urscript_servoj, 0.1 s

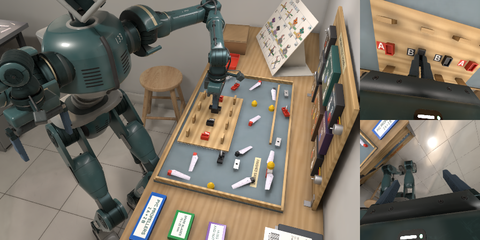R joints 133 78 -97 130 -60 110 -125, 281 -302 1059, 0 0 -100, 4 -100 0, 110. L joints 82 83 -95 130 81 -81 74, 317 328 829, 0 0 -100, 43 -90 0, 7. Torso joints 324. Base. Camera 910 -468 1589, -54 54 -65, 72 69 -3
servoj([2.3129, 1.3537, -1.6935, 2.2696, -1.0423, 1.9167, -2.1827]) # right
rq_move(0) # right
servoj([1.4225, 1.4511, -1.6534, 2.2769, 1.4096, -1.4115, 1.2866]) # left
rq_move(239) # left
set_torso([0.324])
set_base([0.000, 0.000, 0.0000])

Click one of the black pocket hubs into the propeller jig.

servoj([2.3129, 1.3553, -1.6936, 2.2710, -1.0430, 1.9162, -2.1831]) # right
servoj([1.4262, 1.4499, -1.6478, 2.2706, 1.4214, -1.4195, 1.2796]) # left
rq_move(254) # left
set_base([0.000, 0.000, 0.0006])
